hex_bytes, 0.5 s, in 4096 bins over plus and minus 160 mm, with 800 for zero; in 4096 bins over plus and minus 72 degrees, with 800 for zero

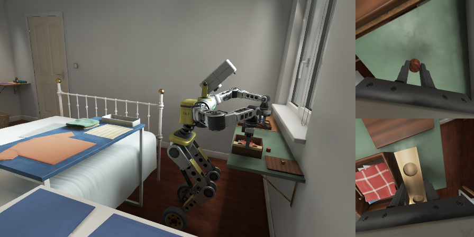R 444 432 1101, 0 100 0, -40 0 -92, 43. L 744 434 1628, 0 100 0, 57 0 -82, 27. Base. Camera 1287, 1 26 97, 100 -6 0

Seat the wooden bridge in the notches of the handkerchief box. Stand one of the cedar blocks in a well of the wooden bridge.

7DE5A26FD7FA7F7B7FBA326DA7169A7F97FD800D69800800800
